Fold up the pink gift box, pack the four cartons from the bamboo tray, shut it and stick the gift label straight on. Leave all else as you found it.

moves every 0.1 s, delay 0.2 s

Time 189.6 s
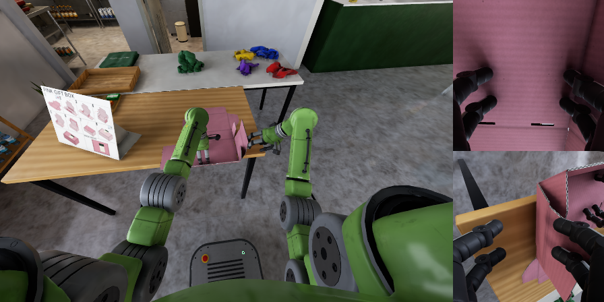C552 R534635368455586524411456489055t518465647i518535647m482536647r482464647e551610283 L471658371500600500512500401077t518546647i518452647m482454646r482546646e457595295

R466501498501500490500 Li500501501
R475500498501500494500
R489491500500500498500i500504500 Li500502501
R503479501499500501500i500505500e501491508 Le499507496
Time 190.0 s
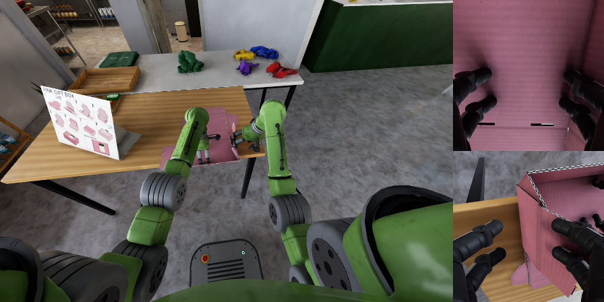C552 R519633368473593525404475488052t518465647i518533646m482536647r482464647e543608284 L471658370500600500512500401078t518546647i518452646m482454646r482546647e458595295

R510469502500503502500i500505500 Li500502500
R510467503501506501500i500504500 Li500503500r500498501
R506473503503509498500i500504501
R501481503504512495500i500502501 Lm500499500
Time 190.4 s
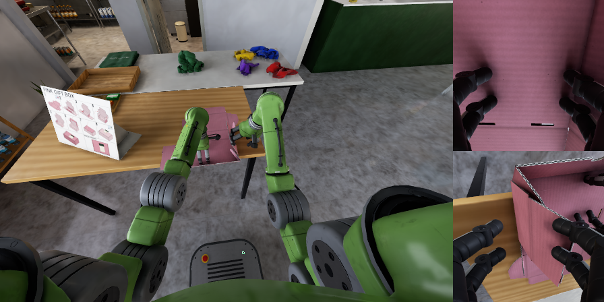C552 R518625368474593526404476490054t518465647i518535646m482535647r482464647e543605286 L471658370500600500512500401078t518546647i518452647m482454647r482546647e458595295

R498486502504514494500i500499500 Li500504501
R497487502503513495500 Lr500497502
R498493502502508497500i500498500
Li500505501
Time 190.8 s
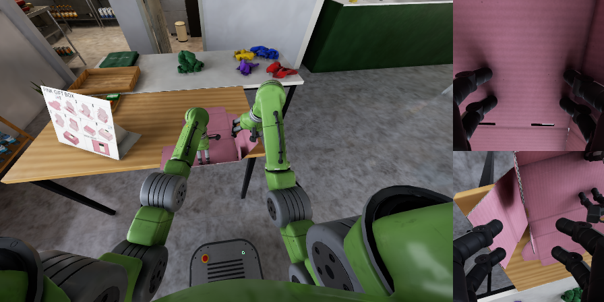C552 R520616369484593534402481505057t518465647i518538647m482535647r482464647e541601286 L471658371500600500512500401078t518546647i518452646m482455646r482546646e458595295

R500500500i500499500
Lm500498500
R499501500500501500500t500497500i500502500m500503500r500498500 L499513496t500502500i500503500m500496500r500499502
R496503503498507502500t500492500i500508500m500509500r500492500 L499507497
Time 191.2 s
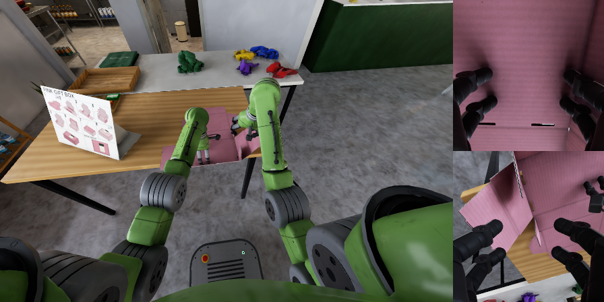C552 R520614369489592536402483512056t518465647i518536647m482535647r482464647e540600286 L471658371500600500512500401077t518546647i518453647m482454646r482547646e458595295

R493505505496513504500t500490500i500510500m500511500r500490500 L499498498m500496500r500500502
R492506505496517504500m500508500 L499487499
R493506503496518504500 L499476501i500500501m500501500r500502500
R493505502496518505500 L499469501i500498500r500501499
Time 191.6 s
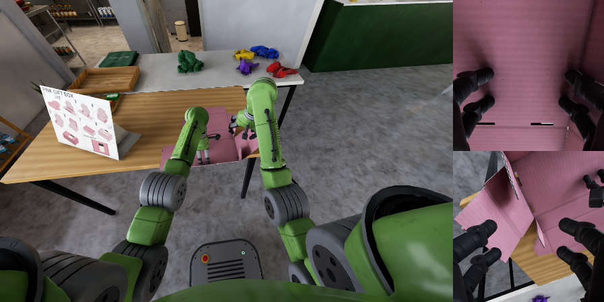C552 R518615370490593534405480525071t518456647i518543647m482543647r482457647e539599286 L471657369500600499512499401077t518548647i518454647m482451647r482546648e458594294

R493505502496517505500 L499468500i500497500
R492506503496517505500 L496468500500500499500r500501499
R492508504495517504500 L492472499
R491509504495517503500 L485476496500500497500
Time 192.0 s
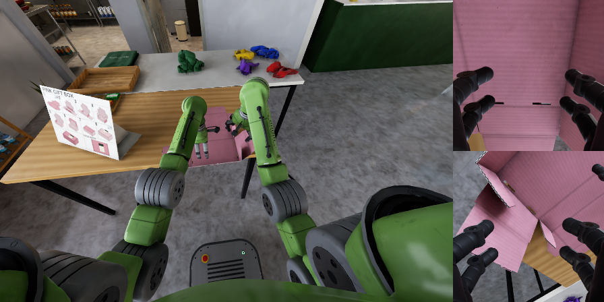C552 R516618372492595531417477550075t518454647i518546647m482545647r482454647e538597288 L471644370500600500512500401079t518548647i518453647m482452647r482547647e458589294

R490509503495517503500 L478482492501500496500
R490509502495518503500 L474488488501500495500
R489510501494518502500 L472492487500499495500
R488511500493517501500 L472494487500499495500
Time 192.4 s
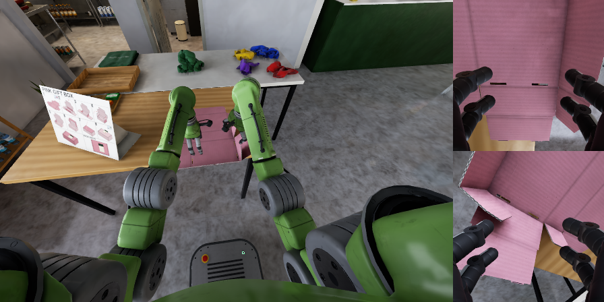C552 R512622374495597525434478572075t518454647i518546647m482545647r482454647e536594290 L464635368505600501512501401079t518548647i518452647m482452647r482548647e454584292

R488512501493516501500 L471495487500500495500
R488513501493516501500 L472497487500500495500
R487514500493517500500 L473500486500499496500
R487515500492517500500 L474504485499499497500
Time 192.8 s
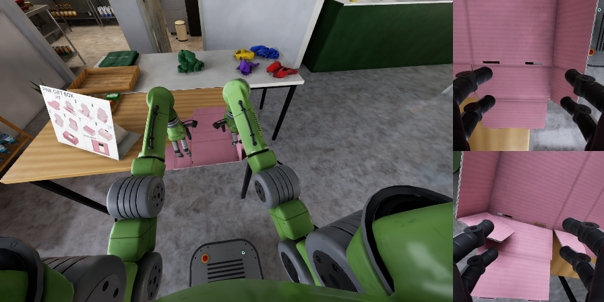C552 R507627374498599515455485588075t518454647i518546647m482545647r482454647e533590295 L452633363513599502513500401079t518548647i518452647m482452647r482548647e448584286

R487518500492516501500 L474508484499500498500
R489528500494514501500 L476512485499500499500
R492539500495511500500 L479515485
R496546499497507500500 L482515486499500500500
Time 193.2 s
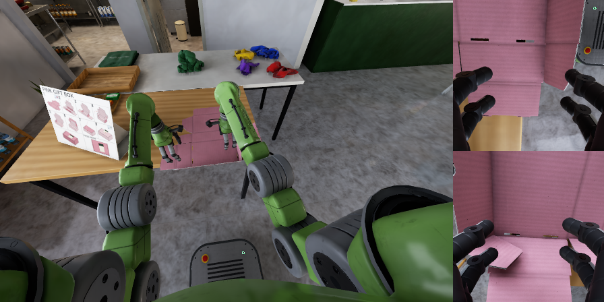C552 R501635375500600503478497598075t518454647i518546647m482545647r482454647e529586301 L441635357517598502513499401079t518548647i518452647m482452647r482548647e443587282

R499547499 L485514487498500500500
R501539499 L487511489
R501526499 L489509491499500500500
R501516499 L492507493
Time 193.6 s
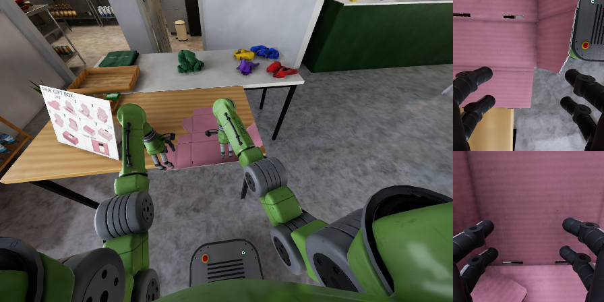C552 R500655374501600499487501599075t518454647i518546647m482545647r482454647e527593303 L433641352518598500514497401079t518548647i518452647m482452647r482548647e440591278

R501513498 L493506494
Rm500502500 L496504497
R501513498i500502500 L499502500
Rt500499500m500502500
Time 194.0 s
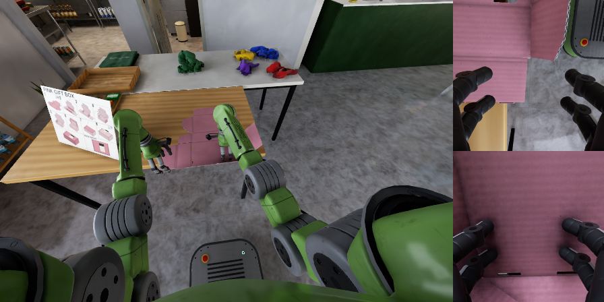C552 R499658376500600501487499599074t518455647i518545646m482545646r482454646e527596304 L429645350518598500514497401079t518548647i518452647m482452647r482548647e439593278

hold
Ri500503501m500504501r500501502
Ri500504501
L500500501
Rm500505501 L500501502
Ri500505501r500501502
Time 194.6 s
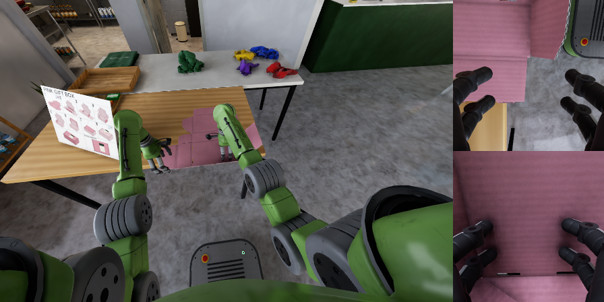C552 R499658376500600501487499599075t518454647i518544646m482544646r482453646e527596305 L429645350518598499514497401079t518548647i518452647m482452647r482548647e439593278

Rm500505501
Rm500506501
Ri500506501r500501502
Rm500506500 L500508499t500495500i500505500m500506500r500495500
R501515498 L500523497t500489500i500511500m500511500r500489500
Ri500506501m500506500 L507528497t500489500i500512500m500512500r500488500
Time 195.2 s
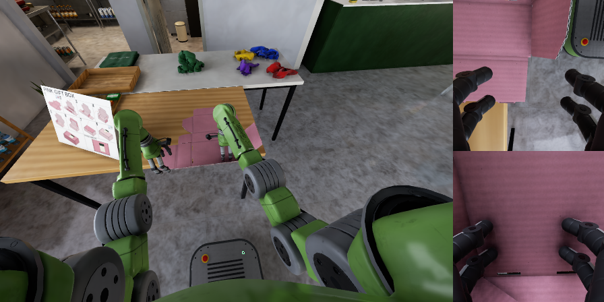C552 R499658376501600501487499599075t518454647i518545647m482544647r482454646e527596305 L429645351518598499514497401079t518548647i518452647m482452647r482548647e439593278

R501515497i500507501m500504500 L520520500t500497500i500506500m500506500r500494500
L523510508500500500500t500487498i500519497m500520497r500481497
Ri500508501m500501500 L515504519500500499500t500498500i500503500m500503500r500497500
Rm500497500 L506501528501500497500t500489498i500515497m500514497r500485497
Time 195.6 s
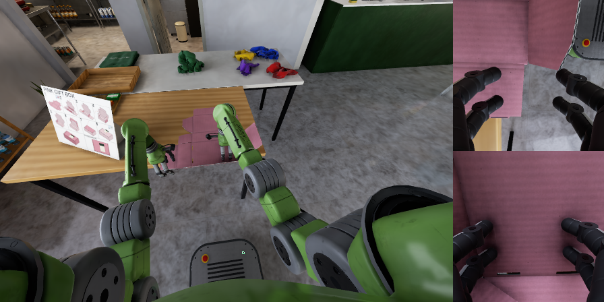C552 R499658376500600501487499599075t518454647i518544647m482550647r482454646e527596305 L432654350518598499514497401059t518538647i518462647m482463647r482537647e441598276

Ri500508500m500496500 L502500531501500495500t500504501i500493501m500493501r500507501
Rm500496500 L504500531502500494500t500504501
L507499530504500493500t500506501
Ri500509500m500497500 L513500527504499491500t500503500
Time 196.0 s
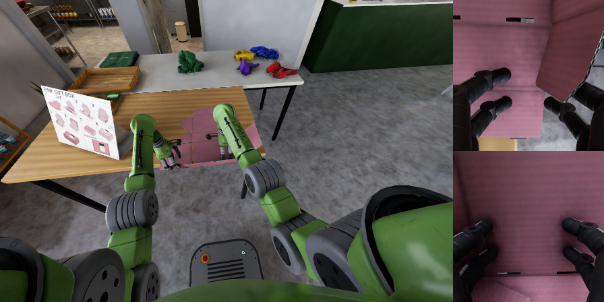C552 R499658376500600501487499599075t518454647i518545647m482549647r482454646e527596305 L437655359522598500513497401041t518531646i518473645m482473645r482526645e439597285

L520500524504499491500
Rm500497500 L525500519503500491500t500499500
Ri500509500m500497500 L529500513502500492500t500498500
Rm500496500 L531500505501500494500t500497500
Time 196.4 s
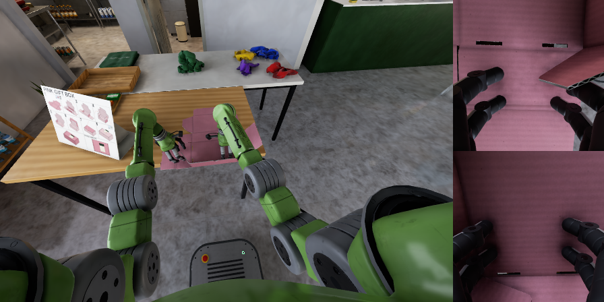C552 R499658376501600500487500599076t518454647i518545646m482548647r482454646e527596305 L442655371534594504514499401058t518539647i518465646m482465646r482535647e438595294

L533499498501500497500
Rr500502502 L531498490502501499500t501498499
Ri500508501 L528498483502503502500
Rm500496500 L523498481502504503500t501499500
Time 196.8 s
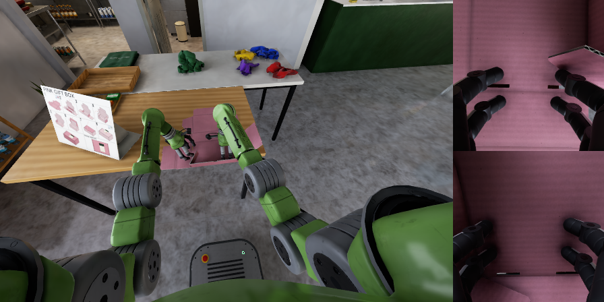C552 R499658376501600500486500599077t518454647i518547646m482547646r482453646e527596305 L456654373542591505513500401055t518536647i518465646m482465646r482535647e441596294

Ri500507501r500503502 L519498482501504504500
Ri500506501 L508499492500502501500
Rm500501500 L492501506499499497500t500501500
Ri500504500m500502500 L476503517498497494500t499502500
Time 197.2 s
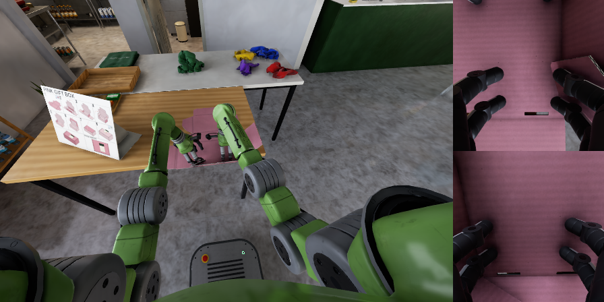C552 R499658376500600500486500599079t518454647i518548647m482544646r482454647e527596305 L466653366538592507508504400053t519534646i518465646m482465646r482535647e446598285

L464502524499496493500
Rr500501502 L455499521501496494500
Ri500503501m500501500 L450496513502498497500
Rm500502500 L455493506505502500500
